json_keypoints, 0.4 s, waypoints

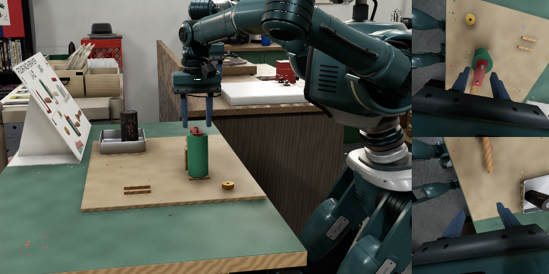R 402 -169 192, 0 0 -100, 100 0 0, 72. L 452 56 143, 0 1 -100, 100 0 0, 46. Base. Camera 606 1238 427, -14 -96 -26, -99 15 -1
{"right": {"points": [402.5, -169.5, 311.5, 356.3, -169.3, 191.6, 448.0, -169.4, 191.4]}, "left": {"points": [452.3, 55.2, 263.2, 485.3, 55.8, 143.2, 419.4, 55.9, 143.2]}, "base": [0.0, 0.0, 0.000]}

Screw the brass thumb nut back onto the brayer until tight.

{"right": {"points": [402.2, -169.2, 311.6, 356.1, -169.1, 191.7, 447.8, -169.2, 191.5]}, "left": {"points": [421.4, 120.3, 283.8, 454.2, 120.7, 163.7, 388.3, 120.9, 163.8]}, "base": [0.0, -0.1, 0.000]}
